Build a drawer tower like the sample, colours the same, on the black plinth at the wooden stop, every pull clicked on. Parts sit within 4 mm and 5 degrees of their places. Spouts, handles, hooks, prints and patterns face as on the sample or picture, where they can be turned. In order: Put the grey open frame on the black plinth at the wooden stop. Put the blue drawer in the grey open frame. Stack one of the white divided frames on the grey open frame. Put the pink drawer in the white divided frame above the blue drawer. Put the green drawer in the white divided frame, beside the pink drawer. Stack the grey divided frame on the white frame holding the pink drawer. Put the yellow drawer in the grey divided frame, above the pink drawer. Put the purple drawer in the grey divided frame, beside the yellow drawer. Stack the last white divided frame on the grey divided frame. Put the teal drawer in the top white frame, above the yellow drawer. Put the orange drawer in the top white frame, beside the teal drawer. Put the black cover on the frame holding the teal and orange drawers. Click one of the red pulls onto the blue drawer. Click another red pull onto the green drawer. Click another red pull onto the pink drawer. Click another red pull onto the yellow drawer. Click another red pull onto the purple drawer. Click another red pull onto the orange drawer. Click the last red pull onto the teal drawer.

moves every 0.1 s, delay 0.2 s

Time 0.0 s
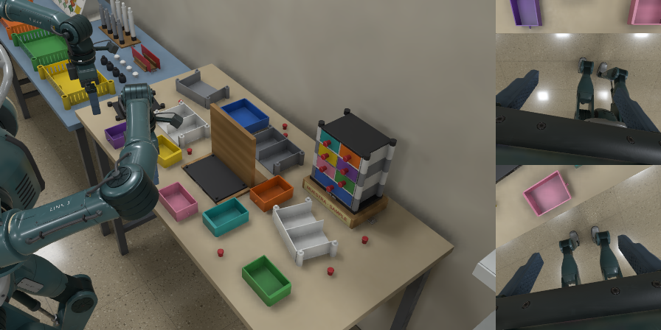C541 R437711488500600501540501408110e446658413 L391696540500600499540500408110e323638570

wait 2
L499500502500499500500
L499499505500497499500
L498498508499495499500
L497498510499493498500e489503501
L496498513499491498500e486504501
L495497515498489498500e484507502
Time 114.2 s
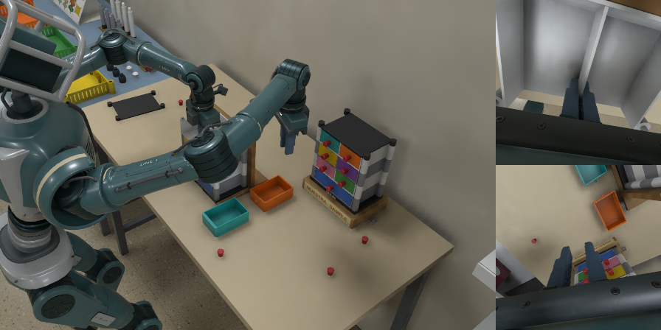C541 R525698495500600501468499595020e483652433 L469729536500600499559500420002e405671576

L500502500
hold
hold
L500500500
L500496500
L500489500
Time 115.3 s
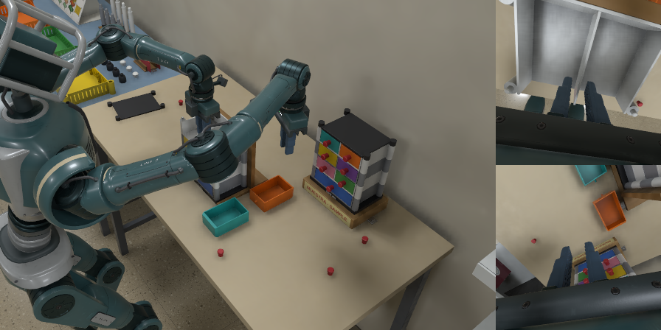C541 R525698495500600501468499595020e483652433 L468720536500600500559500420020e404667576

L460490509e473488526
L450496513
L445502516500500501500
L446510520
L451519523
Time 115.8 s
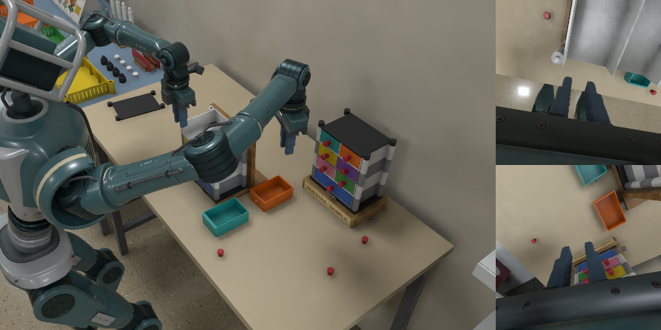C541 R525698495500600501468499595020e483652433 L449714541500600500559500420020e392662586

L454526526
L456529528e454515524
L457529529e452516520
L456528529e448517517
L457525527e447515512
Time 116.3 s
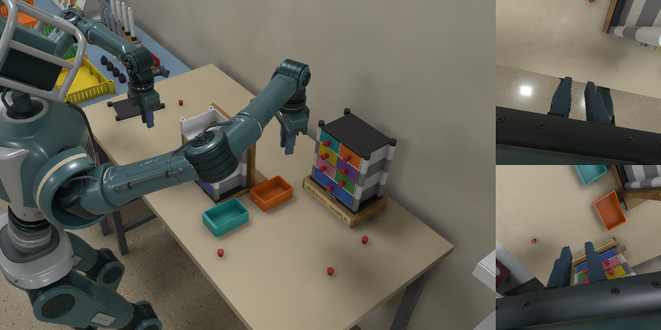C541 R525698495500600501468499595020e483652433 L422726554500600499559500420020e368668602

L459522525
L467517520
L479511513
L489506507
L496502503
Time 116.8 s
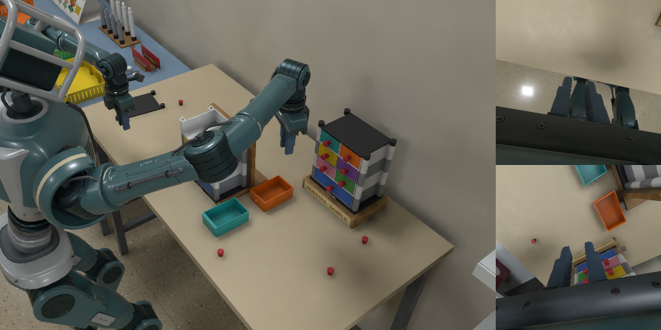C541 R525698495500600501468499595020e483652433 L401738567500600499559499420020e340676608

hold
hold
B500502500
B500507500
B501513500
B501520500
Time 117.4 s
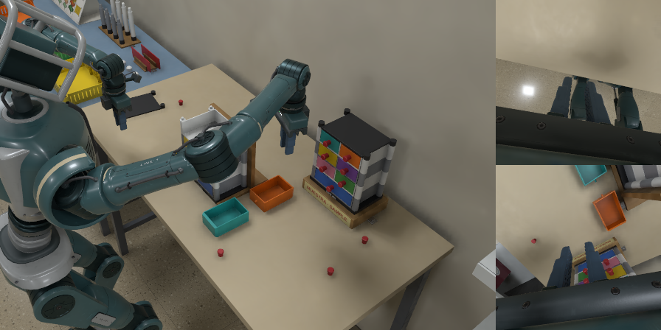C541 R525698495500600501468499595020e482652433 L400738568499600499559500419020e336678608

B500526500
B500530501
L499500500 B500532501
B500533500
B500533500
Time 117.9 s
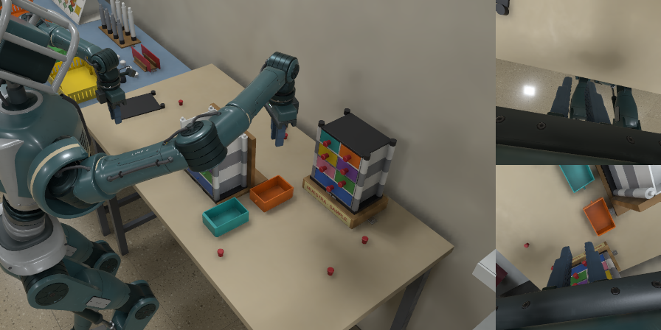C541 R518698504500600501467499595020e476652443 L393738577499600499559500420020e329677617

B500531500
B501526501
B501521501
B500516500
B500509500
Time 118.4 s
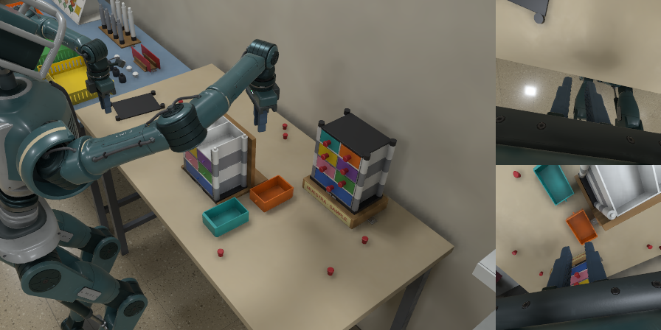C541 R508698519500600501467499595020e466652457 L382738592499600499560500420020e319678631

hold
hold
hold
hold
hold
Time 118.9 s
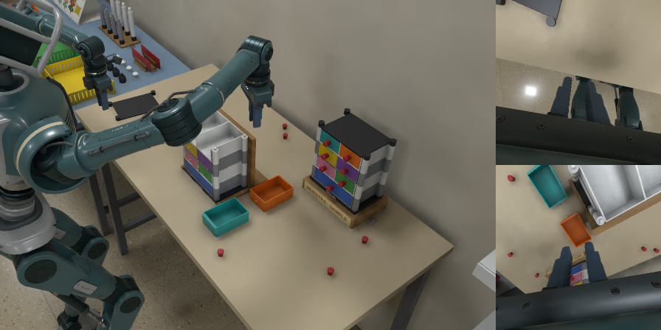C541 R506698522500600501467499594020e463652460 L380738595499600499560500420020e316678635

hold
hold
R499505498500503500500
R498512495500508500500
R498523490501516500500
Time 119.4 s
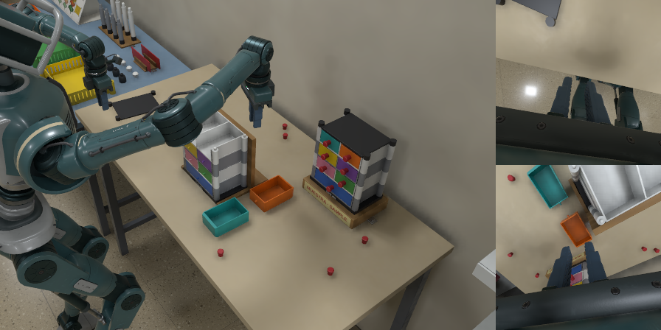C541 R506698522500600501468499595020e463652460 L380738595499600499560500420020e316678634

R497533485501523500500
R495542481501529500500
R493547478502533500500
R492550477501534501500e500523471
R492551477500534501500
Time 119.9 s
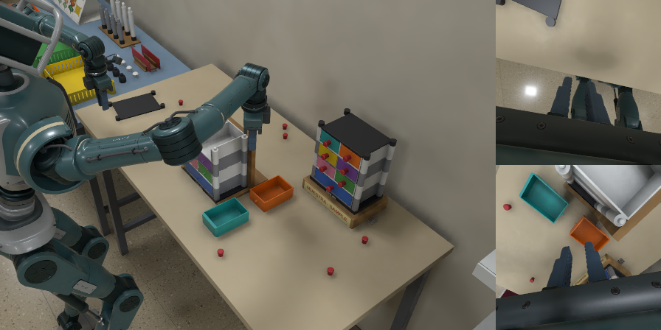C541 R503716515501600502508497600020e464657451 L380738595499600499560500420020e316678635

R494551479499535501500e499523480
R495549481499535501500e500524485
R496547486498531501500
R498540492499524500500
R499529496499516500500e502516499
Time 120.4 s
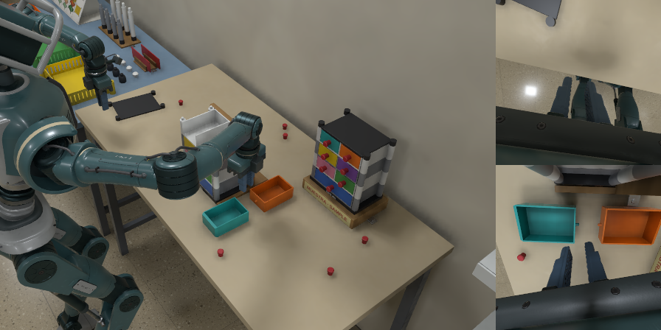C541 R500743503500600502567499575020e464670439 L380738595499600499560500420020e316678635

R500518498499509500500
R500508500500504500500
hold
hold
hold
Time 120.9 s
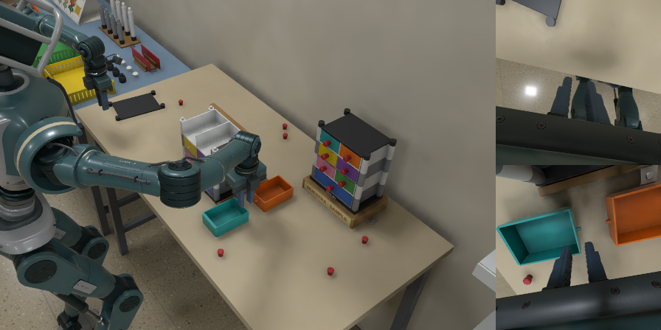C541 R499755502500600501581500558020e465677439 L380738595499600499560500420020e316677635

R500505499
R500511499
R500517500
R500521500
R500518500
R500514500
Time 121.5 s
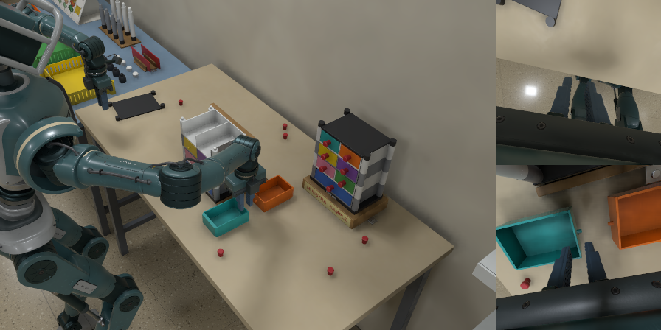C541 R499759501500600501581500559020e465678439 L380738595499600499560500420020e316677635

R500509500
R500506500
hold
hold
R500500500500500500480
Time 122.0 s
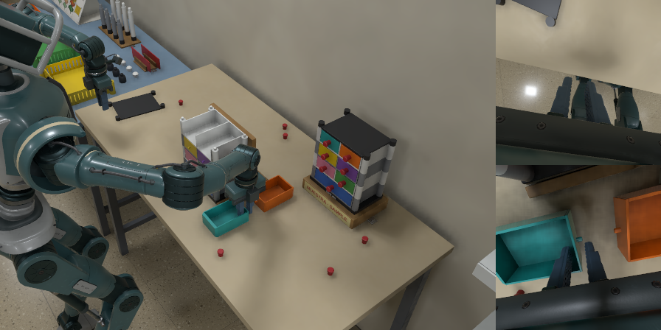C541 R499766501500600501581500559020e466681441 L380738595499600499560500420020e316677635

hold
hold
hold
hold
hold
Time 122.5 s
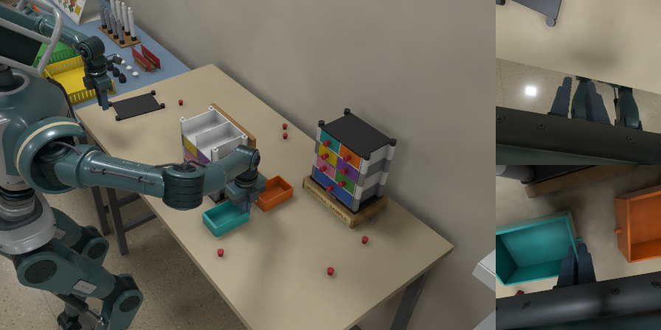C541 R499766501500600501581500559003e466681441 L380738595499600499560500420020e316677635

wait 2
R500499500
R500493500
R500485500
R500474500
R500467500
R500471500
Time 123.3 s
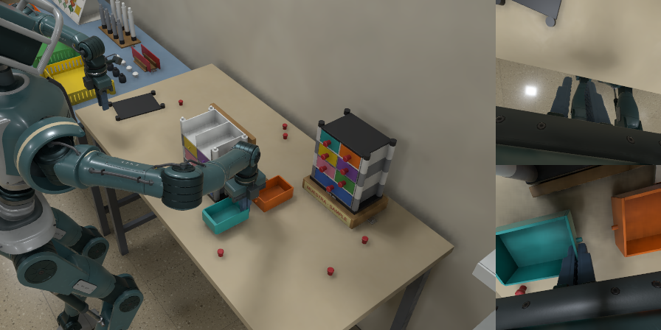C541 R499762501500600501581500559002e466680440 L380738595499600499560500420020e316677635

R500481500
R500491500
hold
hold
hold
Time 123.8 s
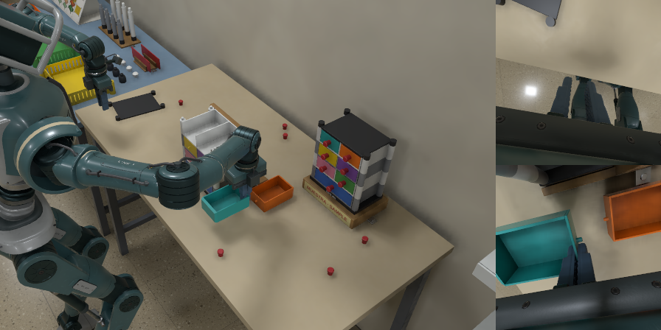C541 R499751501500600501581500559002e464676437 L380738595499600499560500420020e316677635

hold
hold
R500501500
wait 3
R497494498500495500500e498495497
R494487496500489501500
R489477494500478502500
R483470492501468502500
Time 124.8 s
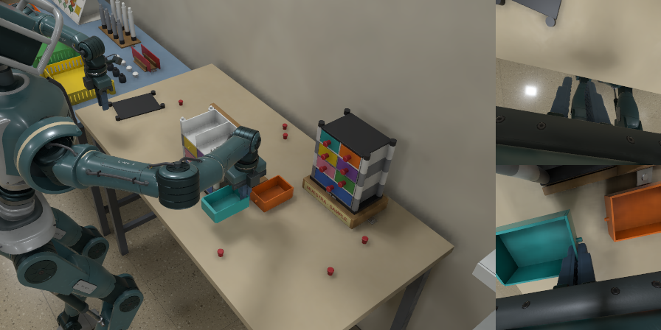C541 R499750501500600501579500561002e464676437 L380739595499600499560500420020e316678635

R478468494502462502500
R473470497503458503500
R469473502503456503500
R465476506504456503500e494495491
R459480510504457502500e496492496
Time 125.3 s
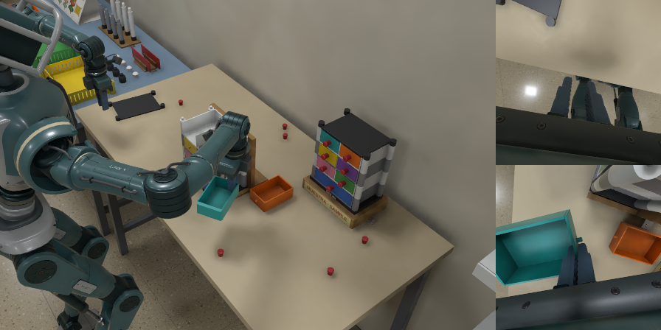C541 R489735498496600503530499595002e460674429 L380738595499600499560500420020e316678635

R454482513503457502500e499493500
R450484516503456502500
R449486519503456502500
R449488521503456501500
R451489522503457501500
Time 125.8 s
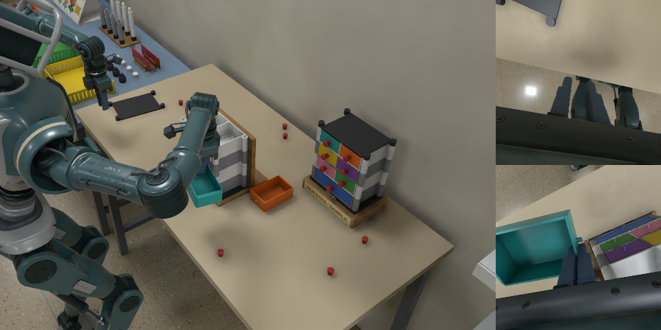C541 R465724504490599503450492586002e458671428 L380738595499600499560500420020e316678635

R454491523502457502500e510483532
R458492523501457503500e510482538
R463492523501457503500e509485541
R469493523501457503500e508490541
R479495522502458504500e506495538
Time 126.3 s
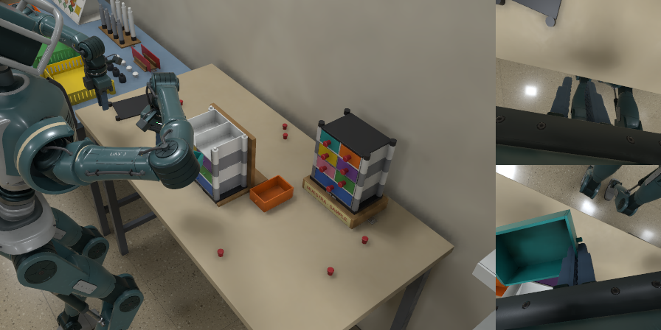C541 R439718515487599498403488520002e463663443 L380738595499600499560500420020e316678634

R488496521502459504500
R497499516502469504500
R503501510502480503500
R504501504501490501500
hold
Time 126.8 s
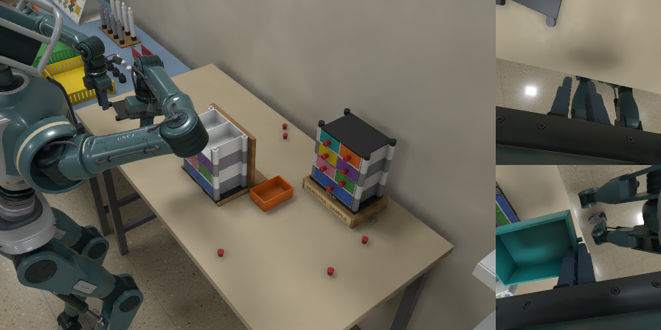C541 R429716526485598490416482449002e466661462 L380738595499600499560500420020e316677635

hold
R505501504501500499500
R511503508
R516505512501500499500
R519506514502501498500
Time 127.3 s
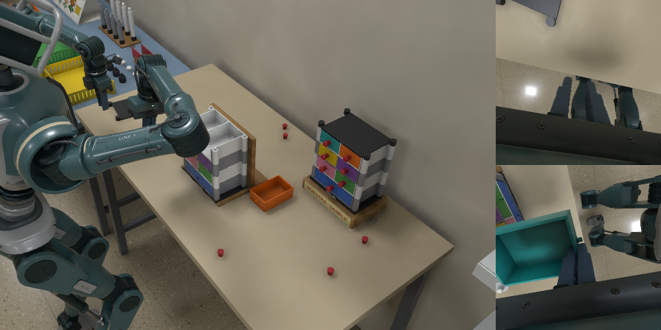C541 R431716527486599490421483441002e467662463 L380738595499600499560500420020e316677635

R522508516503501496500
R524510517504500495500e500500505
R524511518504500494500e501502505
R524510517505500494500e501504506
R523510516504500495500
